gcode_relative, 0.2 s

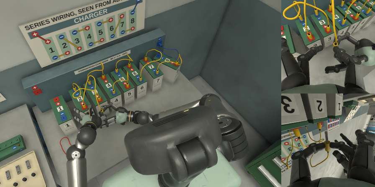R 576 11 944, 63 77 0, -77 63 -1, 9, tips 0 -16 128, 23 78 145, 0 11 130, -23 78 145. L 562 42 982, 70 -39 -60, -52 -86 -5, 26, tips 0 23 145, 23 -102 129, 0 -21 146, -23 -103 129. Base. Camera 7 129 1918, 48 -31 -82, -51 -86 2

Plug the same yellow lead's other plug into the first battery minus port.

T1 G91 G1 X0.0 Y0.0 Z0.0 A0.0 B0.0 C0.0 S0.0
T2 G91 G1 X-17.1 Y-9.0 Z6.4 A-0.2 B1.5 C-3.2 S26.5
